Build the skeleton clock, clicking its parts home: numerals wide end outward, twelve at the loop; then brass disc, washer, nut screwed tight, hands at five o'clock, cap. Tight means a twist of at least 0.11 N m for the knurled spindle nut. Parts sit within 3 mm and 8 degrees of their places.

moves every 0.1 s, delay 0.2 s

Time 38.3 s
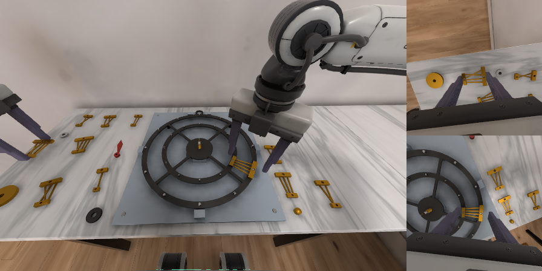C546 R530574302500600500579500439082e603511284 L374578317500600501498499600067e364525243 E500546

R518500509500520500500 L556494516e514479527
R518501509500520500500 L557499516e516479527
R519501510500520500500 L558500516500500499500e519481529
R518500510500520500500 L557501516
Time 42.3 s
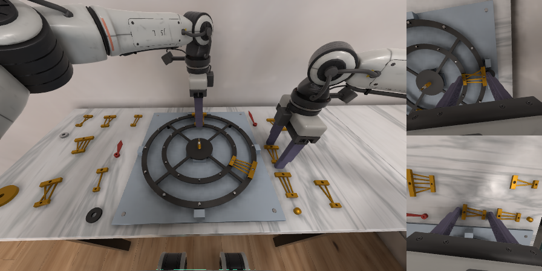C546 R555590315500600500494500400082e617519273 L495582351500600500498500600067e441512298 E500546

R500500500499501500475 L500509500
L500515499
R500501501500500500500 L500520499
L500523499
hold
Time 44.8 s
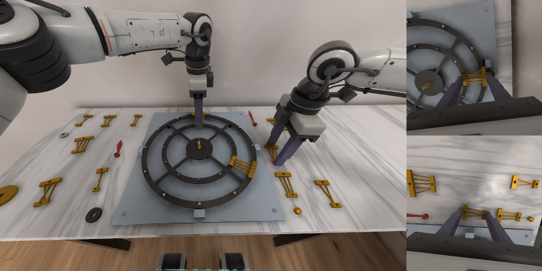C546 R555589315500600500493500400067e617519273 L495582351500600501498499600067e440512298 E500546

L500500500500500500500
hold
hold
hold
L500500500500500500510
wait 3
R500500500 L500499500
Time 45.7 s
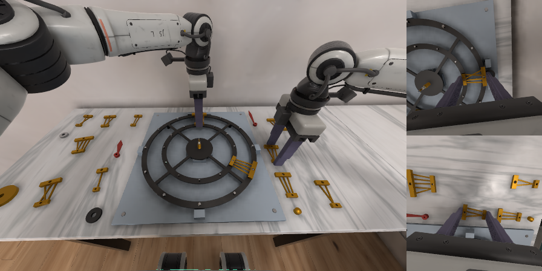C546 R555589316500600500493500400067e617519273 L495582351500600501498499600077e440512298 E500546

R500494500 L498492498499500500500
R498485499500497500500 L494484495499500500505
R493471496500489500500 L484481489499499501500
R487463493500480500500 L474483483499497501500
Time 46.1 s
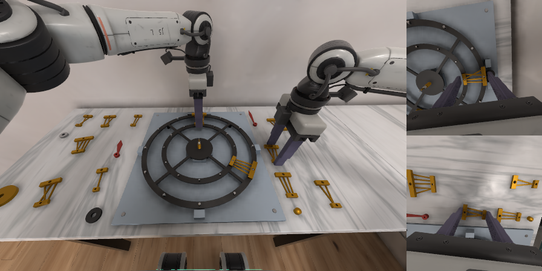C546 R555588315500600500493500400067e617519273 L495581350501600501498499600077e440511298 E500546

R481472490500470500500 L465490477500496500500
R476484487500463500500 L459497473500496500500
R474494485500460500500 L457500471499496500500
R474499485499459500500e487497512 L457501471499496500500
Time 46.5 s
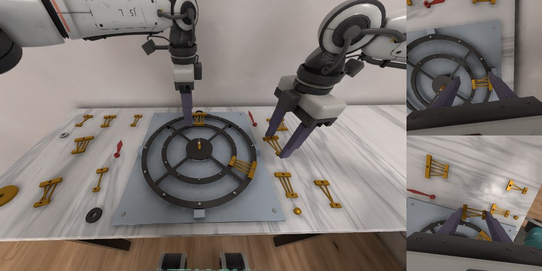C546 R549575312500600500530500405067e613514276 L482574342500600501493499600082e421504293 E500546

R474501486499458500500e486497512 L457501471499496500500
R473500486500458501500 L457501471499495500500e457497473
R473500485500458501500 L457500471499495500500e459499471
R474500485500459500500 L457500471499496501500e460503470
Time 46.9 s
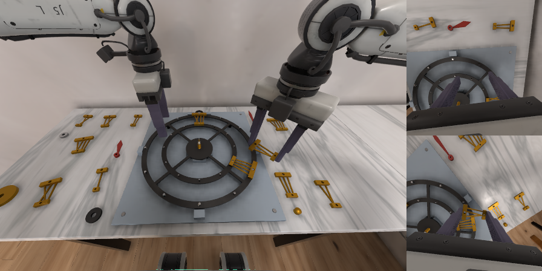C546 R538574306501600500576499435067e608513280 L465574331500600501488499599082e404502286 E500546

R474501485500459500500 L456501471499496501500e462507468
R474500486500458501500 L456501471499496501500
R474500486499458501500 L457500471499496500500
R474500486499459500500 L457500471499496500500
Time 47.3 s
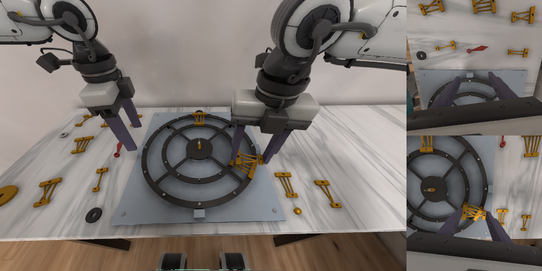C546 R527574300500600500600500494067e600512286 L446574318500600501481499598082e386503272 E500546

R473500486500459500500 L457501471499496501500
R473501485500458501500 L457503471499496501500
R474503485500458501500 L456506472499495501500
R474505486500459500500 L456509472499495501500
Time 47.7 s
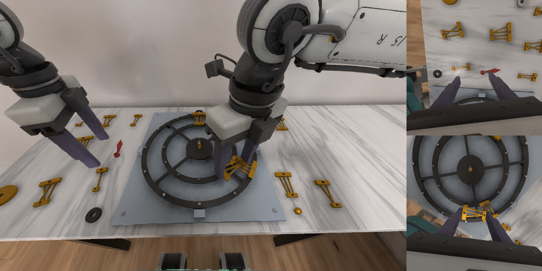C546 R513574292500600500579500562067e586514294 L425574303501600501475500597082e368516250 E500546

R474506486500459500500e471504510 L457512471499496501500
R476508486500461500500 L459513473499497501500
R481508489500469501500 L467513478499497501500
R486507493500478501500 L477512485499497501500
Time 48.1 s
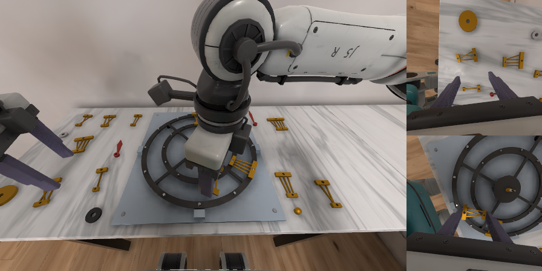C546 R502576286500600500526500597067e574517298 L406579291501600501468500595082e361534231 E500546

R493505496500488500500 L487507493
R497503499 L495503498
L499501499
hold
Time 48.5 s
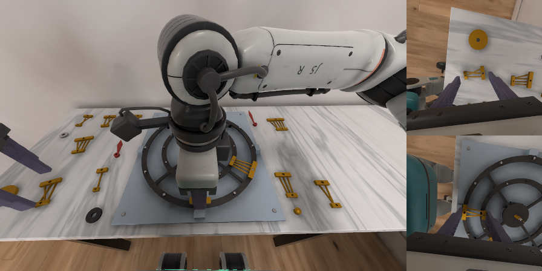C546 R497579283500600500498500600067e569519300 L398583285501600500465500594082e361541225 E500546

hold
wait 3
R500499498
hold
hold
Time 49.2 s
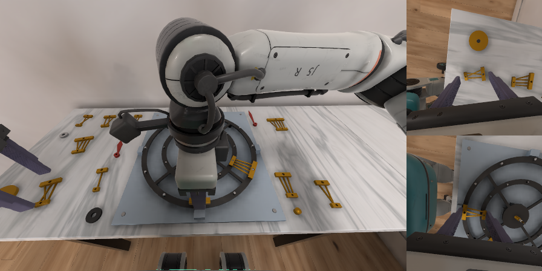C546 R496579283500600500498500600067e569519300 L397583285500600500465500594082e361541225 E500546

hold
R500501499 L500504501
R500502499 L500508501
R500504500 L500512500
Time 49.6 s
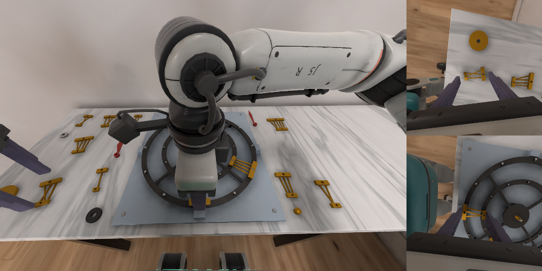C546 R496579283500600500498500600067e569519300 L397583285500600500465500594082e361541225 E500546

R500506500 L501513500
R500507500 L500511500
R500507500 L500507500
L500503500
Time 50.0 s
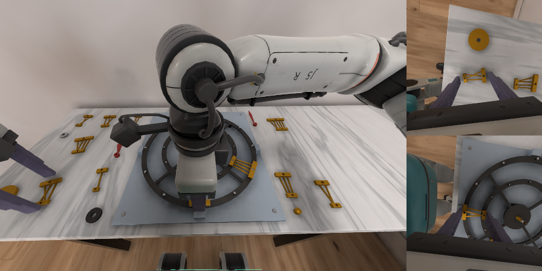C546 R496581282500600500498500600067e569520300 L398588285500600499465500594082e361542223 E500546

R500502500
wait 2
R500507500 L500501500500500500475
R500511500
R501514500
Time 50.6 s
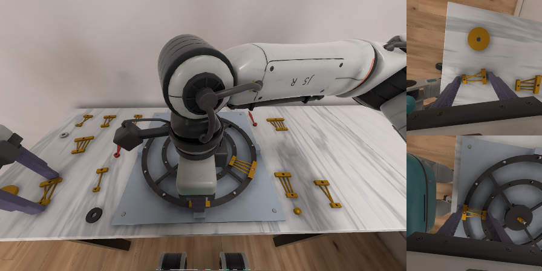C546 R496582283500600500498500600067e569521300 L397589285500600500465500594082e361542223 E500546

R501517500
hold
hold
R501511500
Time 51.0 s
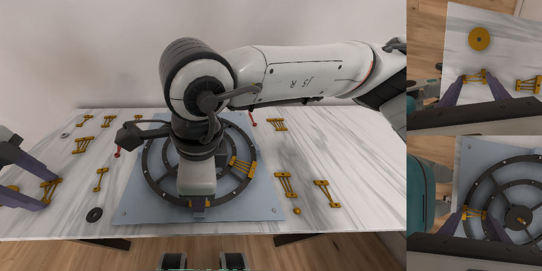C546 R496583283499600501498499600067e569521301 L397590285500600500465500594067e361543223 E500546

R501506500
R501502500
R501499500
R501498500
hold
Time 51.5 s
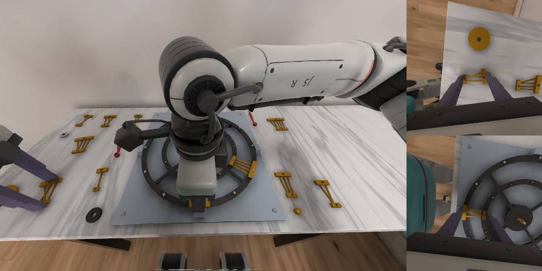C546 R496582283500600500498500600067e569521300 L397589285500600500465500594067e361542223 E500546

hold
hold
R500500500500500500500
hold
hold
hold
R500500500500500500510
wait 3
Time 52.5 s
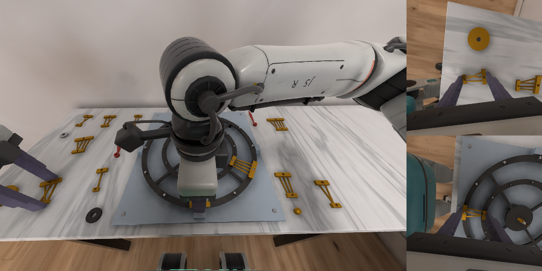C546 R496582282499600501498499600067e569521300 L397589285500600500465500594067e361542223 E500546

hold
hold
R500497500 L500498500
R502490500 L501492501
R506484501499500499505 L505482504
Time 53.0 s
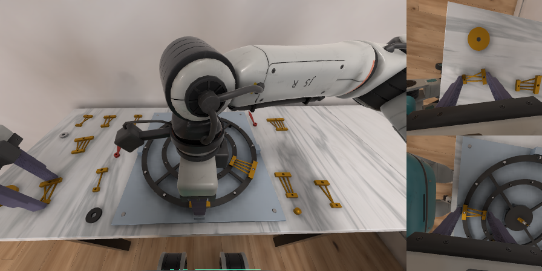C546 R496582282500600501498499600077e569521300 L397589285500600500465500594067e361542223 E500546

R515481502 L513469510500499500500
R524484503500501500500 L523465518
R532492504 L535474526500498500500
R536498505 L543486532500497500500
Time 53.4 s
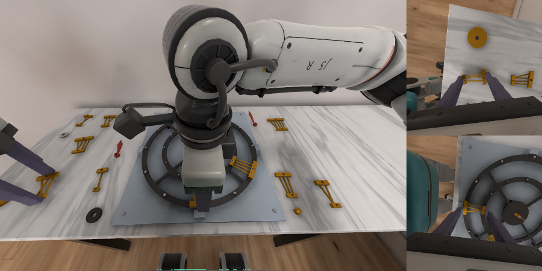C546 R501575283500600500498500600082e576518298 L402579288500600500465500593067e361533232 E500546

R536500505 L545495534501497500500e518461545
R536500505 L545499534501497499500e523465543
R536500505 L545500534501497499500
R536501505500501499500 L545501535501497499500
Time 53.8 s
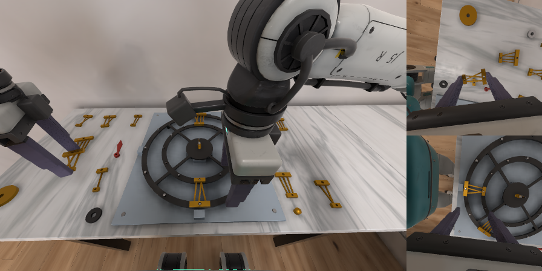C546 R517574285499600500499500600082e592521293 L420574302499600499461500592067e369515253 E500546

R536500505 L546501535501497499500
R536500504 L545501534501497499500
R536501504 L545501535501497499500e540487536
R536503505500501500500 L545501535501497499500e543490534
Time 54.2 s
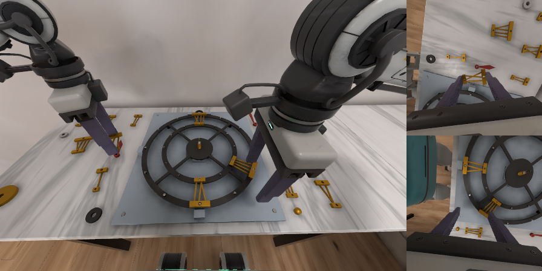C546 R533574287500600500500500600082e608525284 L440574317499600499456501590067e385507272 E500546

R536508505 L545501535501497500500e545495532
R533514504 L545502535501497500500e546499529
R526518503 L544505535501497500500e547503526
R517517502 L540509532501497499500
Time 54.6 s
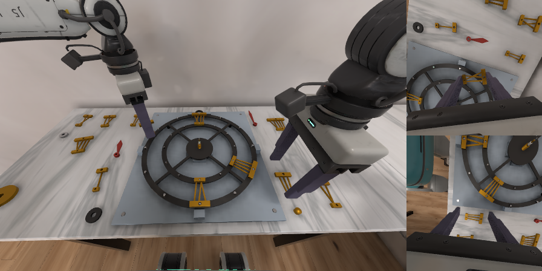C546 R547575289499600500501500600082e618528274 L458574330500600499453501588067e400504284 E500546

R508512502 L531511525501498499500
R502506501 L520510517501498500500
L509507509
hold
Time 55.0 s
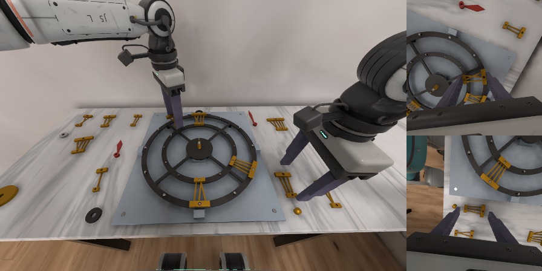C546 R555582290500600500501500600082e624533266 L476577343500600499449501586067e420506294 E500546

L499501501
hold
hold
hold
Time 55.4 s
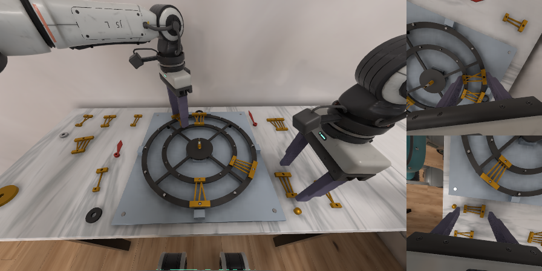C546 R555583290500600500501500600082e624533266 L478579346500600500448500586067e423508295 E500546

R500504500 L499501500
R500508500 L499502500500499500500
R500511500 L499505500
R500513500 L500507500
R499511500 L500507500
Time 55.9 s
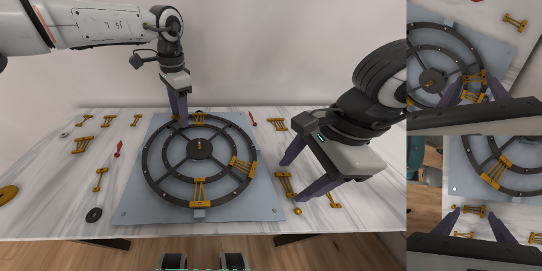C546 R555584290500600500501500600082e625534266 L478579346500600500448500585067e423508295 E500546

R500507500 L500506500
R500504500 L500503500
L500503500
L500503500500500500500
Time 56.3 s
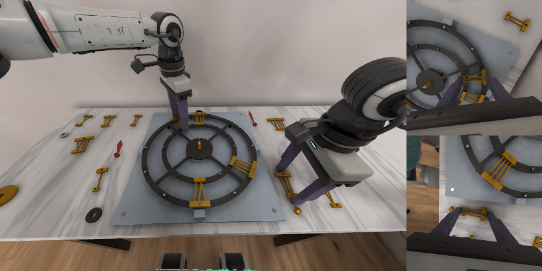C546 R555589290500600500501500600082e625536266 L478582346500600500448500585067e422509296 E500546

hold
R500500500499500500475 L500504500
L500509500
R500500500500500500500 L500514500
L500519500
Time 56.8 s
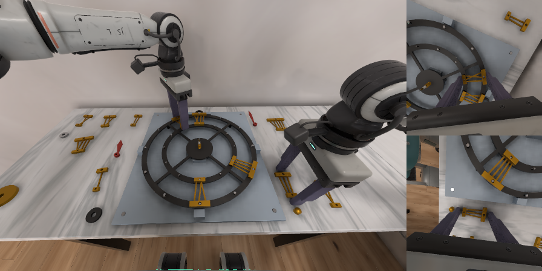C546 R555589290500600500501500600082e625536266 L478582346500600500447500585067e422509296 E500546

R500500501 L500522500
L500522500
hold
hold
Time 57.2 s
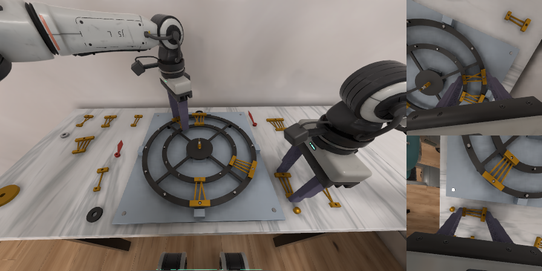C546 R555589290500600500501500600067e625536267 L478582347500600501447499585067e422510297 E500546

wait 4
R500501504
hold
hold
hold
L500515499
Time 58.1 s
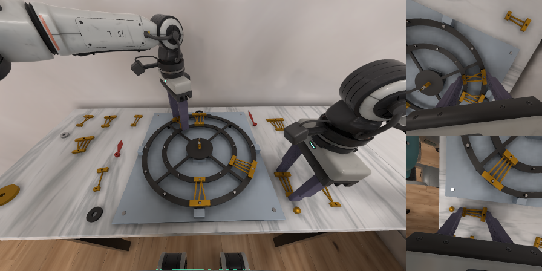C546 R555589291500600500501500600067e625536267 L478582347500600501447499585067e422510297 E500546

L500508499
L500503499
L500499500
L500498500
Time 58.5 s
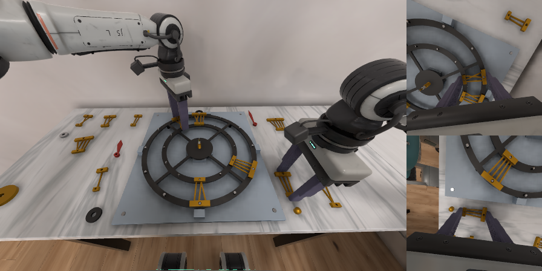C546 R555589290500600500501500600067e625536266 L478582346500600501447499585067e422509296 E500546

hold
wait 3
R499501499
R499501498
hold
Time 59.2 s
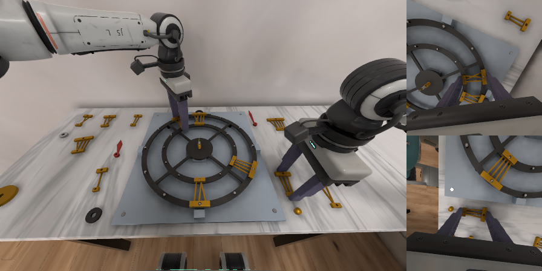C546 R555589290500600500501500600067e625536266 L478582346500600501447499585067e422509296 E500546

hold
L500500500500500500500
hold
hold
hold
L500500500500500500510
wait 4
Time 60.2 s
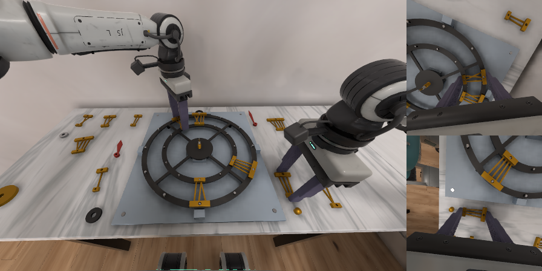C546 R555589290500600500501500600067e625536266 L478582346500600501447499585067e422509296 E500546

hold
hold
R500497500 L499495500
R500491500500501500500 L497488500499501500505
R497478504500506500500 L490483501499504500500
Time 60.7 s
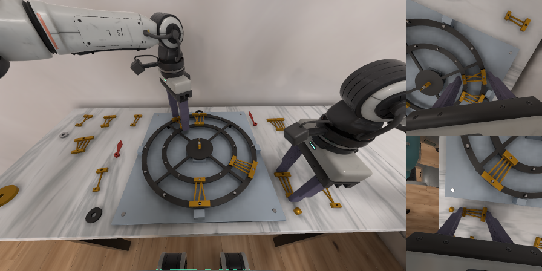C546 R555589290500600500501500600067e625536266 L478582346500600501447499585077e422509295 E500546

R492465509500514500500 L480482504500507500500
R486467515500524500500 L470486508500510500500
R481478521500533500500e479482523 L463494509500512500500
R478490524500538500500e479478520 L460500510500514500500
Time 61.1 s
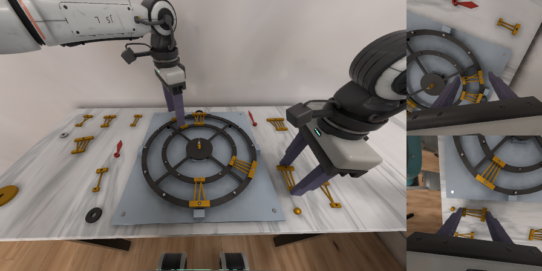C546 R553580292500600500512500599067e622532269 L473575347500600500453500588082e419507294 E500546

R477497525500539500500e480482518 L459501510500514500500
R478500525501539500500e479488518 L459500510500514501500
R478500525501540500500 L459500510500514501500
R478500525501540500500 L459501510500514500500
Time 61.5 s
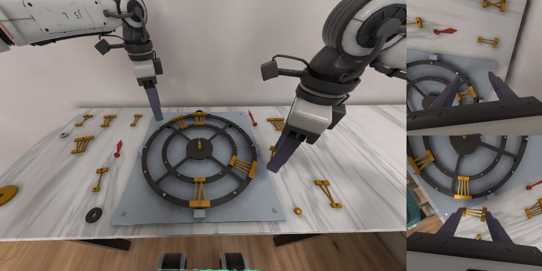C546 R543574303500600499568501574067e611523281 L454574352501600500474500597082e408510291 E500546

R478500525501539500500 L460503509500514500500
R481504521501534500500 L466510508500512501500
R486510516501526500500 L474519507500509501500
R492512510501516501500 L484521504500505500500
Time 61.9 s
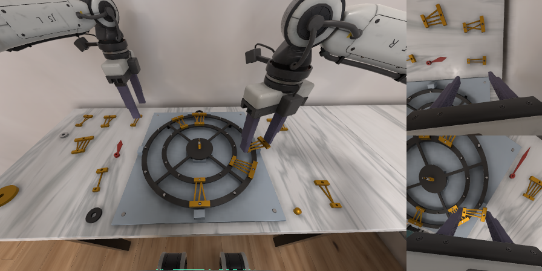C546 R533574314500600499597500523067e601520288 L436575356500600500495500600082e401513289 E500546

R496510504500507501500 L493516502500502500500
R499506500 L499509500
R500503500 L500503500
hold
